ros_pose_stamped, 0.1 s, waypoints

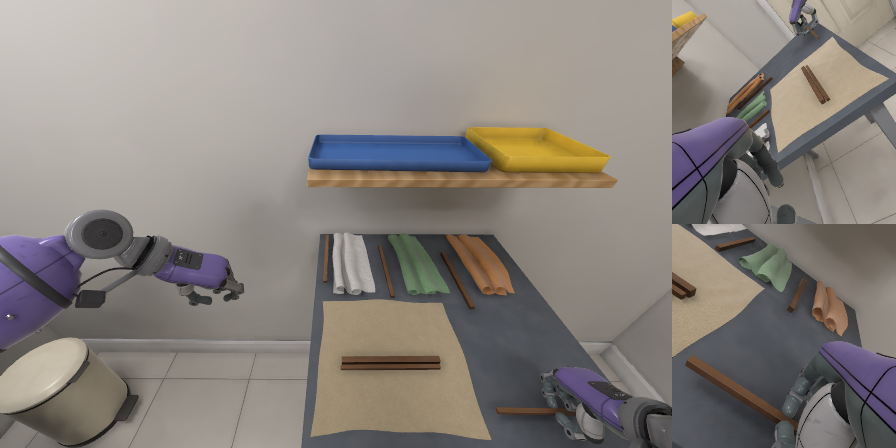R 357 -378 15, 0 0 -100, 100 -3 0, 0, tips 17 36 106, 19 56 107, 7 44 64, -10 42 58. L 504 227 127, 17 0 -99, -16 99 -3, 10, tips 18 -29 107, 18 -65 108, 6 -43 75, -10 -40 66. Base. Head 0 36. Camera 183 0 542, 81 0 -58, 0 -100 0
right_pose: {position: {x: 0.3569, y: -0.3781, z: 0.0149}, orientation: {x: 0.717, y: 0.697, z: -0.002, w: 0.001}}
right_gripper: {position: 0.0000}
right_thumb: {thumb_x: 0.0175, thumb_y: 0.0360, thumb_z: 0.1058}
right_index: {index_x: 0.0187, index_y: 0.0559, index_z: 0.1072}
right_middle: {middle_x: 0.0066, middle_y: 0.0443, middle_z: 0.0643}
right_ring: {ring_x: -0.0099, ring_y: 0.0419, ring_z: 0.0576}
left_pose: {position: {x: 0.5042, y: 0.2273, z: 0.1269}, orientation: {x: -0.084, y: 0.993, z: -0.010, w: 0.086}}
left_gripper: {position: 0.0097}
left_thumb: {thumb_x: 0.0176, thumb_y: -0.0293, thumb_z: 0.1066}
left_index: {index_x: 0.0176, index_y: -0.0648, index_z: 0.1080}
left_middle: {middle_x: 0.0061, middle_y: -0.0432, middle_z: 0.0746}
left_ring: {ring_x: -0.0100, ring_y: -0.0402, ring_z: 0.0658}
base: {forward: 0.0000, left: 0.0000, turn_left: 0.000}
head: {pan: 0.002, tilt: 0.622}

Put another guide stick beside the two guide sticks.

right_pose: {position: {x: 0.3688, y: -0.3497, z: 0.0334}, orientation: {x: 0.717, y: 0.697, z: -0.002, w: 0.000}}
right_thumb: {thumb_x: 0.0180, thumb_y: 0.0387, thumb_z: 0.1048}
right_index: {index_x: 0.0191, index_y: 0.0531, index_z: 0.1058}
right_middle: {middle_x: 0.0066, middle_y: 0.0444, middle_z: 0.0642}
right_ring: {ring_x: -0.0099, ring_y: 0.0407, ring_z: 0.0586}
left_pose: {position: {x: 0.5039, y: 0.2273, z: 0.1270}, orientation: {x: -0.088, y: 0.992, z: -0.008, w: 0.085}}
left_gripper: {position: 0.0099}
left_thumb: {thumb_x: 0.0176, thumb_y: -0.0290, thumb_z: 0.1067}
left_index: {index_x: 0.0173, index_y: -0.0649, index_z: 0.1083}
left_middle: {middle_x: 0.0061, middle_y: -0.0432, middle_z: 0.0747}
left_ring: {ring_x: -0.0100, ring_y: -0.0401, ring_z: 0.0655}
base: {forward: 0.0000, left: 0.0008, turn_left: 0.000}
head: {pan: 0.004, tilt: 0.622}
